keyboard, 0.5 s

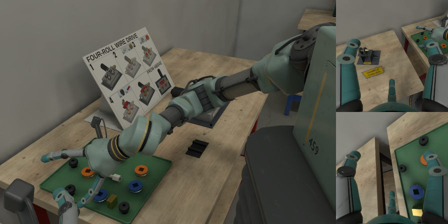R -240 526 577, -80 59 14, 60 76 25, 142, tips 0 -82 147, 71 41 147, -71 41 147. L -175 319 207, -67 47 58, 46 -35 82, 142, tips 0 82 147, 71 -41 147, -71 -41 147. Base. Camera 624, 0 51 86, 100 0 0

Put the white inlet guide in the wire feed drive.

R> d26 r5 w34 i21 q3 l14
